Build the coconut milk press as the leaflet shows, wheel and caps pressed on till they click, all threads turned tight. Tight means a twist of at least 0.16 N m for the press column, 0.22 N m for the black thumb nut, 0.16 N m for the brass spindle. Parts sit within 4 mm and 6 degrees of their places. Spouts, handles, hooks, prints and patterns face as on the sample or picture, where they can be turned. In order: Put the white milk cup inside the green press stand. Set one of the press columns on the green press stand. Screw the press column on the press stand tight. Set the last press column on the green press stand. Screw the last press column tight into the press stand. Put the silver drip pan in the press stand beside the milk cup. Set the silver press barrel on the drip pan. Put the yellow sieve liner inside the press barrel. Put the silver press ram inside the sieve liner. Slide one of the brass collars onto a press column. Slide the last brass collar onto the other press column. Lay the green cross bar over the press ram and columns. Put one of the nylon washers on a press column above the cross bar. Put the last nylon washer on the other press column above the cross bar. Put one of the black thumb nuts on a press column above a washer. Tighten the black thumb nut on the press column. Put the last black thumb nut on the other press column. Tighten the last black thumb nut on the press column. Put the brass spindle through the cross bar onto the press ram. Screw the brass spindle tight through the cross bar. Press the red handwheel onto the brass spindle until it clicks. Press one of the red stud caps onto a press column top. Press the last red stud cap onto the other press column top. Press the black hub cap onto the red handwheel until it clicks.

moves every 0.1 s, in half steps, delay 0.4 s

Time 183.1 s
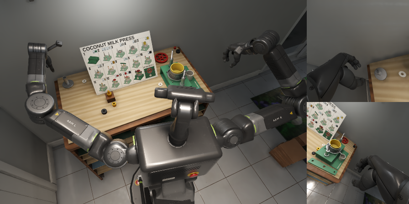C556 R596663422500600500463500593028t515525624i524568625m507568625r490540566l478540559e653659357 L357694437501600500569500427036t515479625i524428626m507428625r490460566l479461560e396651344

L514554515
L508534507
L502514501
hold
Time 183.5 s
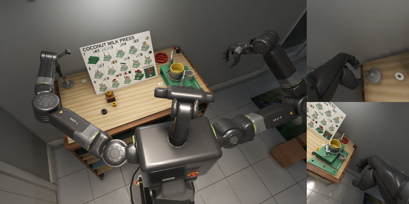C556 R595663423500600500463500593028t515525624i524568625m507568625r490540566l478540559e653659357 L360710443500600500569500427036t515479625i524428626m507428625r490460566l479461560e397656348

hold
L501496498
hold
hold
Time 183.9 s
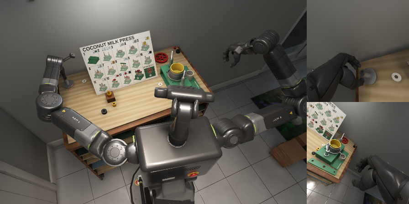C556 R596663423500600500463500593028t515525624i524568625m507568625r490540566l478540559e653659357 L362717444500600500569500427036t515479625i524428626m507428625r490460566l479461560e398659350

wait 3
L503498499
hold
hold
L500498500
hold
hold
